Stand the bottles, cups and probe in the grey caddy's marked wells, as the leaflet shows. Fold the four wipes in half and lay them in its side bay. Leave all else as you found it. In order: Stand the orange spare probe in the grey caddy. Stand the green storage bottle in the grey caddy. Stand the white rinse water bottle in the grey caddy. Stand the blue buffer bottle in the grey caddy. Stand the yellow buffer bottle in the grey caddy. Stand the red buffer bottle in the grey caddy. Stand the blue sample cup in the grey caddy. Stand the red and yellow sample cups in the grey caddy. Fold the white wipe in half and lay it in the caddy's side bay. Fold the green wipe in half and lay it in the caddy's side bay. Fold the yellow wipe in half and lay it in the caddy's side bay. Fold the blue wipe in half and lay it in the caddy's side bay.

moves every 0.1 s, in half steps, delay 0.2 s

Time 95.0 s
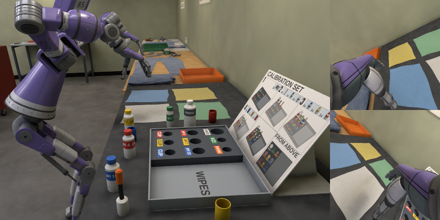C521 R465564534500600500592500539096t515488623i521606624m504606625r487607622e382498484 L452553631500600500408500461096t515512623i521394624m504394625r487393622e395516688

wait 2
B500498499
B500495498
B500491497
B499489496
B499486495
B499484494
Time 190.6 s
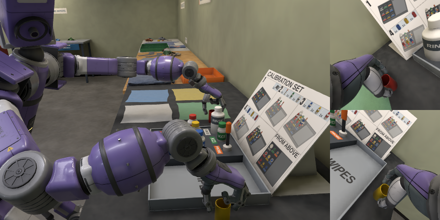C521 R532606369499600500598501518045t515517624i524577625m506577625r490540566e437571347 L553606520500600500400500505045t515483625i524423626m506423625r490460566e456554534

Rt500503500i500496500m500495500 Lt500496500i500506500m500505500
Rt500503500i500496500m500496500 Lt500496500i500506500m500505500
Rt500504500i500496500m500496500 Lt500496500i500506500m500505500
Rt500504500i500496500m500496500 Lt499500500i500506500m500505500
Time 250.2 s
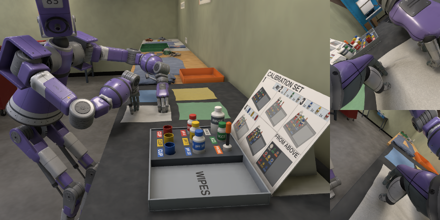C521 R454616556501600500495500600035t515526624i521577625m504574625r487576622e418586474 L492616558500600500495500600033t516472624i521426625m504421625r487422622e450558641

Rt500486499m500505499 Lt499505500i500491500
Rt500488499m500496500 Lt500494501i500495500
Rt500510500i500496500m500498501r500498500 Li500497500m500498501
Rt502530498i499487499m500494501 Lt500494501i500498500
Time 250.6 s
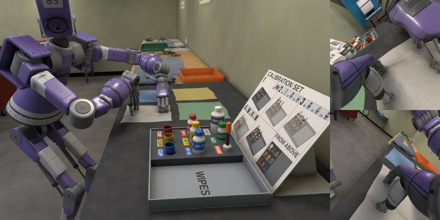C521 R454616557500600500495500600063t515505623i521581625m504587624r487580622e418586474 L492616558500600500495500600062t515495623i521416625m504420625r487419622e450558641

Rt503545491i499479496m500492499 Lt501489500i500508500m500504500r500505500
Rt504543487i499478495m500489498 Lt502474496i500518498m500510499r500507500
Rt502522492m500487498r500494500 Lt502467493i500522497m500512498
Rt500501501i500495500m500490499r500490500 Lt501478495m500512498r500508500
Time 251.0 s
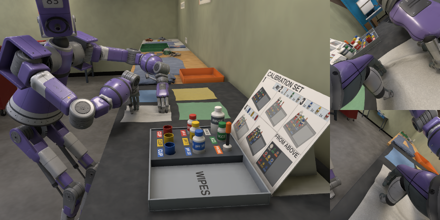C521 R454616557501600500495500600019t517539619i520564623m504581624r487578622e418586474 L492616558500600500495500600050t515485624i521419625m504421625r487421622e450558641

Rt499491506i501499502m500496501r500490500 Lt499515503i500494501m500496501r500499500
Rt498488507i501500502r500492499 Lt498527505i500483503m500487502r500493500
Rt498489505m500499501r500494500 Lt499525504i500482502m500484502
Rt499493503m500499501r500495500 Lt499515501i500485501m500486501
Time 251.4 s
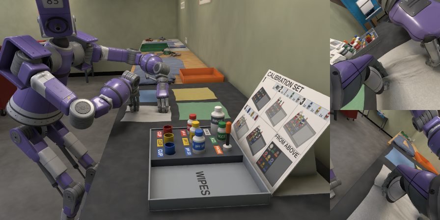C521 R455616556500600500495500600006t517544619i521560623m504570624r487568622e418586474 L492616559500600500495500600022t516469622i521433623m504430624r487427622e450559641

Rt499486503i500510502m500499502r500504500 Lt500509500i500487500m499490501
Rt500482502i500519502m500506502r500511500 Lt500507500i500490500
Rt500474501i500526500m500513501r500512500 Lm499496501
Rt500476500i500524499m500515500r500512500
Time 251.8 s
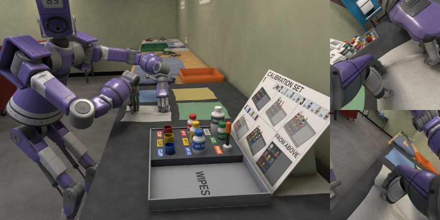C521 R454616557501600500495500600019t515533623i521564625m504569625r487566622e418586474 L492616559500600500495500600055t515488624i521418625m504417625r487420622e450558641

Rt500480499i500519499m500513500 Lt500502500
Rt500485499i500501500m500510500 Li501499501m500497502
Rt500489500i500492501m500507501 Li501504501
Lt500501500i500506500
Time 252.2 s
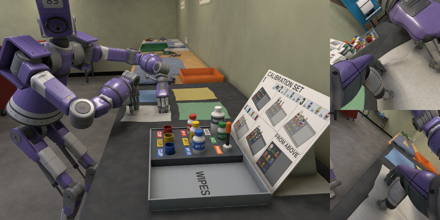C521 R454616557501600500495500600060t515511623i521590624m504581624r487580622e418586474 L492616559500600500495500600059t515489624i521413625m504417625r487420622e450558641

Rt500494501i500493501m500504502 Lt500498500i500506499m500497501
Rt500496500i500494500m500503501 L500508500t500497500i500505499
Rt500498500m500502501 Li500502500m500498501
Rt501499500i500496500m500501501
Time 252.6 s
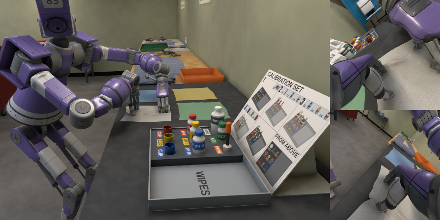C521 R454616557501600500495500600061t515507624i521583625m504584625r487581622e418586474 L492616559500600500495500600056t515489624i521419625m504418625r487420622e450558641

Rt501500500 Lt500498500
Rm499499501 Lm500498501
Rt501501501 Lt500497500i500499500m500499501
Rt500502501m500498501
Rt500503501
Ri501501500m500497500
Rt500504500i500502500m500496500 Lm500500501
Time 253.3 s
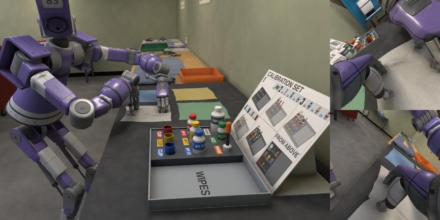C521 R454616557501600501495499600057t515509625i521578625m504584626r487581622e418586474 L492616558500600500495500600053t515487624i521420625m504418625r487420622e450558641

R502504499 L500504500
R502496499t501505499m500495500 L500496500t501498500
R502486499 L500486500
R502472499t500501500m500496500 L500474500t500501500
R500468500498502501500m500500499 L500466500500502500500m500501499
R500470500m500501499 L500470500
